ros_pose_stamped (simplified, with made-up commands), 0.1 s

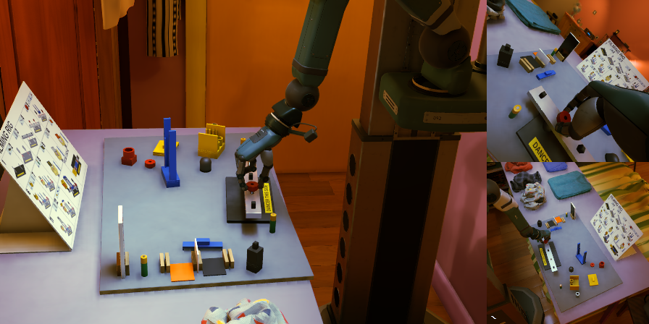R 166 -447 96, 0 0 -100, 20 -98 0, 11, tips 15 28 124, 15 64 126, 6 44 63. Base. Camera 1561 -646 885, -88 11 -46, 11 99 4
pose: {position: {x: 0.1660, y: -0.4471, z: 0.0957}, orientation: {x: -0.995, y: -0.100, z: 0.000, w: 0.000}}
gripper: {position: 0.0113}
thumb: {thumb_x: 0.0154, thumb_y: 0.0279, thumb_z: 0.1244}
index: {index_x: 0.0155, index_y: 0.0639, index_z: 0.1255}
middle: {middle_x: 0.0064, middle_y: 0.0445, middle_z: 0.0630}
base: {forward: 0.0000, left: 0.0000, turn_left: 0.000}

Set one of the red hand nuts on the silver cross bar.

pose: {position: {x: 0.1660, y: -0.4472, z: 0.0916}, orientation: {x: -0.995, y: -0.100, z: 0.000, w: 0.000}}
gripper: {position: 0.0000}
thumb: {thumb_x: 0.0164, thumb_y: 0.0415, thumb_z: 0.1209}
index: {index_x: 0.0172, index_y: 0.0515, index_z: 0.1222}
middle: {middle_x: 0.0063, middle_y: 0.0446, middle_z: 0.0631}
base: {forward: -0.0001, left: 0.0000, turn_left: 0.000}
